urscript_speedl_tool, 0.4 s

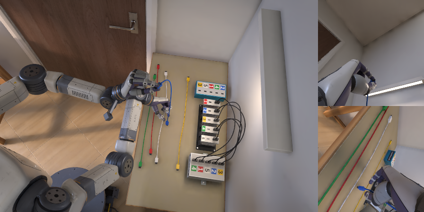R 81 1152 449, 47 59 -65, 60 33 73, 13, tips 15 27 124, 15 66 125, 6 43 74, -10 40 66, -21 39 59. L 18 725 391, 97 -18 -16, 14 96 -25, 0, tips 16 -37 125, 17 -55 126, 7 -45 62, -10 -43 56, -22 -42 51. Base. Camera 2000, 4 91 40, 100 -4 0

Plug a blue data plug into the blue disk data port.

speedl(in_tool([0.002, -0.003, 0.041, 0.00, 0.01, -0.04]), a=5) # right
rq_move(237) # right
set_thumb([0.001, 0.006, 0.000]) # right
set_index([0.000, -0.009, -0.001]) # right
set_middle([0.000, 0.003, 0.000]) # right
set_ring([-0.002, 0.000, 0.000]) # right
set_little([-0.001, 0.003, 0.000]) # right
speedl(in_tool([0.000, 0.000, 0.000, 0.00, 0.00, 0.00]), a=5) # left
rq_move(255) # left
set_thumb([0.000, 0.000, 0.000]) # left
set_index([0.000, 0.000, 0.000]) # left
set_middle([0.000, 0.000, 0.000]) # left
set_ring([0.000, 0.000, 0.000]) # left
set_little([0.000, 0.000, 0.000]) # left
set_base([0.000, 0.000, 0.000])
